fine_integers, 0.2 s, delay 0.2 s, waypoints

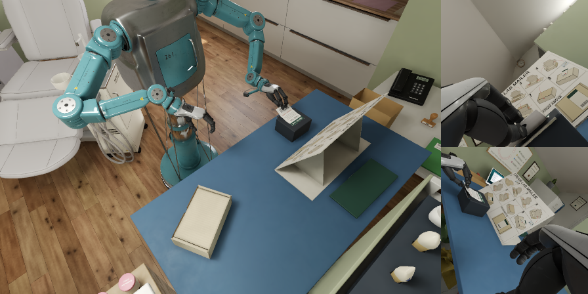R 438 -180 181, 20 11 -97, 86 46 22, 58, tips 15 10 124, 21 83 126, 5 83 125. L 571 203 100, 80 -17 -57, -56 12 -82, 0, tips 15 -40 124, 21 -50 125, 3 -51 125. Base. Camera 972 -617 898, -45 44 -77, 75 66 -6
43789,-17975,18141,15506,25838,2931,5808,1520,1032,12404,2123,8348,12571,452,8333,12533,57138,20255,10002,-14925,18334,-9556,0,1498,-4017,12427,2097,-5025,12523,320,-5066,12540,0,0,0

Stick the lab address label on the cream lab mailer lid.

43799,-17988,18187,15522,25823,3014,5765,1534,1035,12400,2127,8341,12574,457,8290,12552,58536,19962,13633,-14930,18343,-9560,0,1727,-5977,11642,2015,-3719,11945,414,-4432,12219,21,-2,1
